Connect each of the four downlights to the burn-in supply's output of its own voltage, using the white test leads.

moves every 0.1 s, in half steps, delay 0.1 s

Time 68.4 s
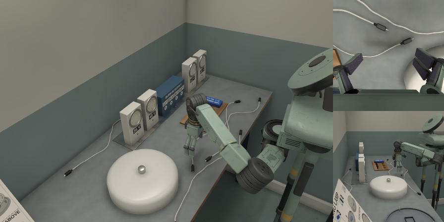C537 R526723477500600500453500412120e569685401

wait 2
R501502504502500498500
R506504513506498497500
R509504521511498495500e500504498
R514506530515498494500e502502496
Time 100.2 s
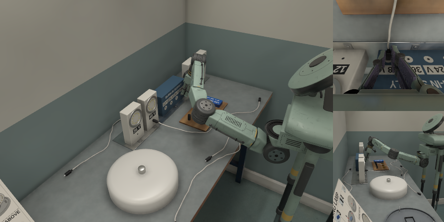C537 R523728599474595517444499417013e537692501

hold
R484504512
hold
hold
R493502505504502500500
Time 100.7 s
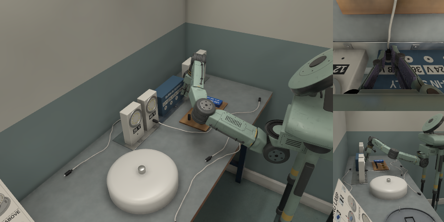C537 R523728599474595517444499417013e537692502

R500500500502502498500
R502500498500500498500
hold
hold
R500500500500500500526
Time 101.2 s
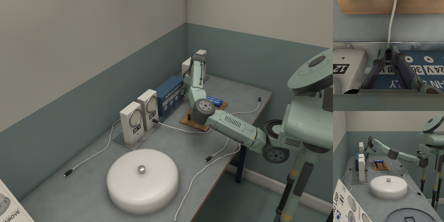C537 R523728599475595517444500417013e536692501

hold
hold
R502498498
R511490493e501488492
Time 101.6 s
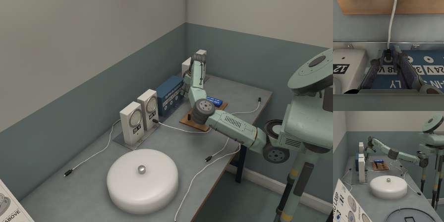C537 R523728599475595517444500417027e536692501

R520482482e500482484
R533472458500498500500e496476465
R542466435500494498500e493476447
R539470414500482498500e490474432
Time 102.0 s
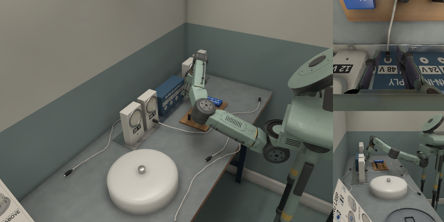C537 R527724595474595517444500417039e536689497

R531480399498470500500
R522490392498462500500
R515496393498460498500
R511500393498460498500e500482419
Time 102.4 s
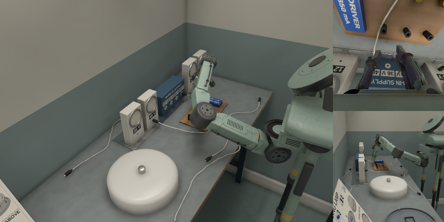C537 R534720576471595513460500408039e534684482

R509500396498460500500
R509500392498458500500
R509500394498460498500
R509500394498460498500e514488419
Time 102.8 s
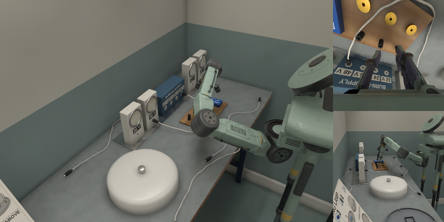C537 R536720554469595504487501401039e535681466

R511500395498460500500e520486418
R511500393498458500500e525488416
R509500392498458498500
R509498392498458498500
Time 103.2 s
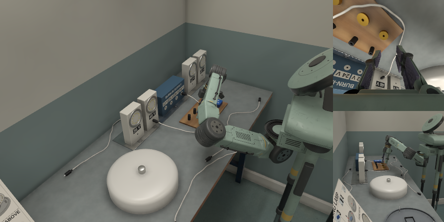C537 R538720536469595497512501401039e538679449

R511500395498460500500
R511500393498460500500
R511500395498460498500
R511502395500460498500
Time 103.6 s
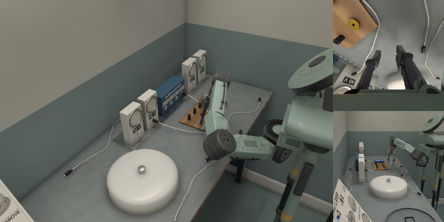C537 R541720511472595487542501409039e545680431

R511506397500460500500e561504415
R509514398498464500500e582490411
R510520404498472500500e583496420
R507526426498482498500
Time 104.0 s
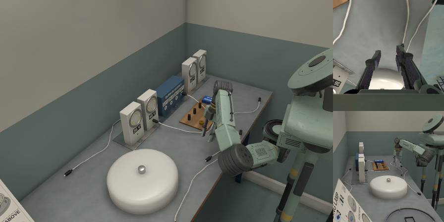C537 R543721489476595480565501424039e557681413

R504526452
R501518478
hold
hold
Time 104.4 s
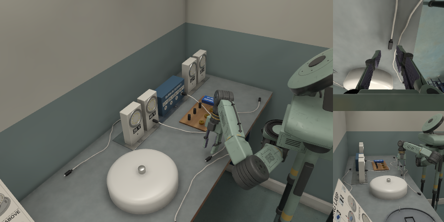C537 R544726478479595478571500430039e566684403

hold
R500506500500498500494
R500516498
R500528498500498500500
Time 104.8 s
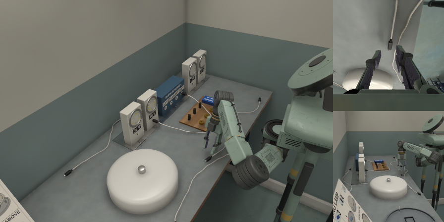C537 R544726478479595478572500430038e565684403

R502536498500498500500
R502540500
R500540498500498502500
R500532500
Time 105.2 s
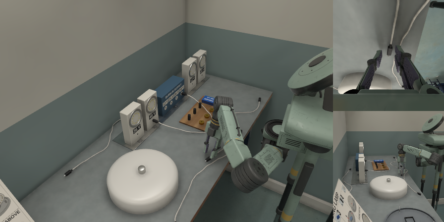C537 R544735478479595477573500431033e565687402

R500522500
R500510500
R500504500
hold
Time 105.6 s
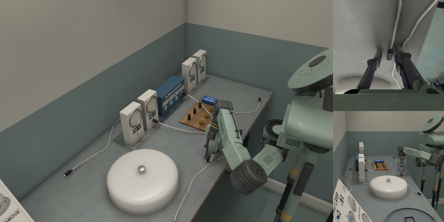C537 R544738478479595477573500432033e564689402

hold
R500500500500500498467
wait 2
R500500500
hold
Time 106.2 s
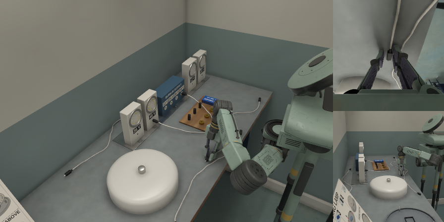C537 R544738478479595477573499432018e564689402

hold
hold
hold
hold
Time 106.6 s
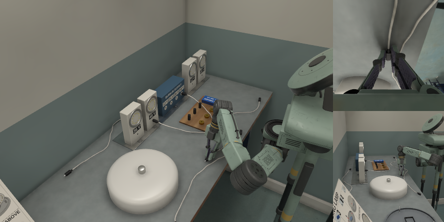C537 R544738478479595477573499432013e564689402

hold
R500486500
R500468500
R500442502500504500500
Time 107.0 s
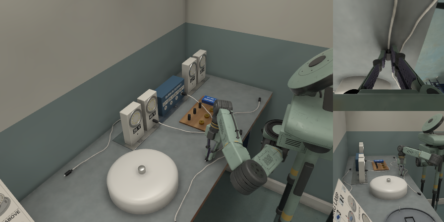C537 R544738478479595477573500432013e564689402

R499422508500510500500
R497406522500518500500
R494406535500528500500
R491414555500534500500
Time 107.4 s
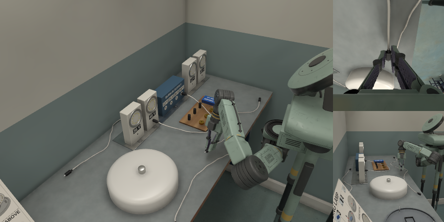C537 R544723480478595479568500427013e564684404

R489426573500538500500e464460562
R487442589500538502500
R484458597500538502500
R483474601500538500500
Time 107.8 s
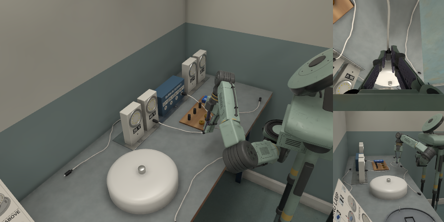C537 R542708491474595485550500414013e557676417

R485484605500538500500
R484488609502538502500
R483492607502538502500
R479494606502538500500e470494581
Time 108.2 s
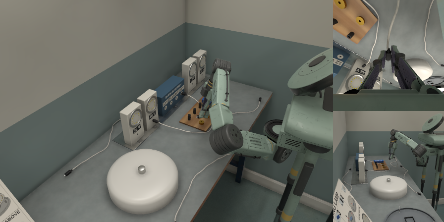C537 R539703512471595491526499403013e548672434

R475496608502538500500
R471498607502538500500
R467504605502538500500
R461512600502538502500
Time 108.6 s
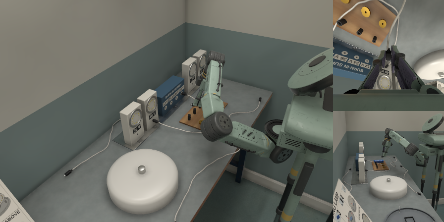C537 R534701534470595500499499400013e542671452

R456518597502538502500e480522566
R448526592502538502500e480526560
R443538586502538500500e479534556
R445554572502536500500
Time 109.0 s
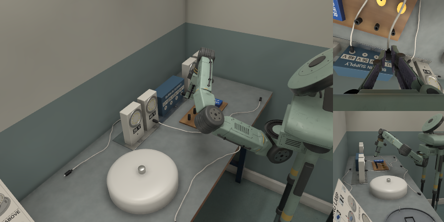C537 R525704557471595509469499405013e538676467

R448570560502534500500
R456580543502528502500
R464584528502520502500e479548503
R474572515e485538494
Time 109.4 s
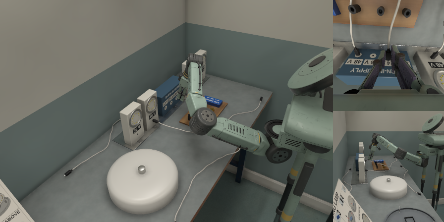C537 R515717570474595515448500415013e533686474

R483550506502504500500e491526495
R494526501
hold
hold
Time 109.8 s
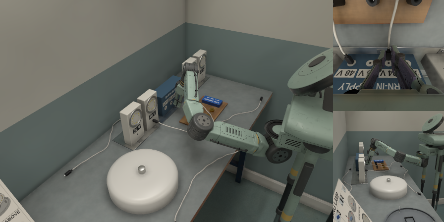C537 R511728572475595517444500417013e530691474

hold
R494500503
R489500507
R489500507
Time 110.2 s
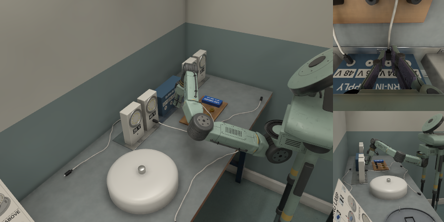C537 R511728572475595518444500417013e530692474

R491500507
R491500507
R489500507
R487500508502500502500
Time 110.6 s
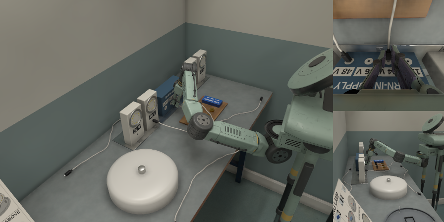C537 R508728574475595517444500417013e530692476

R483502510503500504500
R480504514503500504500
R478504515503500506500
hold
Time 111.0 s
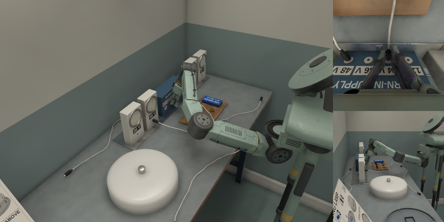C537 R507728575475595517444500417013e530692477

R485504510
R485504510505500505500
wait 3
R483504510505500507500
hold
hold
R491502505504500502500
R500500500502500500500
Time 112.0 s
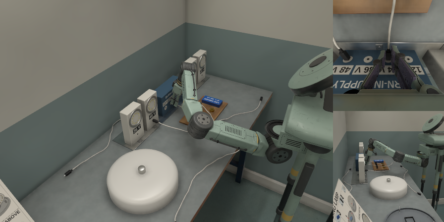C537 R507728575474595517444499417013e530692478

R502500498
R500500498500500500500
hold
hold
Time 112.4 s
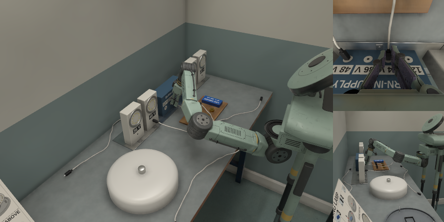C537 R507728575474595518444500417013e530693477

R500500500500500500512
hold
hold
R500498500
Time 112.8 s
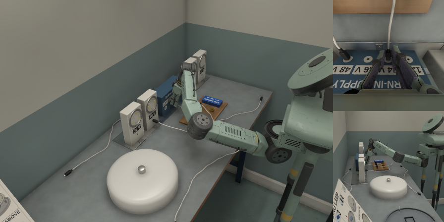C537 R507728575474595518444500417021e530693477

R509490493e503488494
R524482487e504482484
R549472478500504500500e505478476
R570468474500510498500e505482472
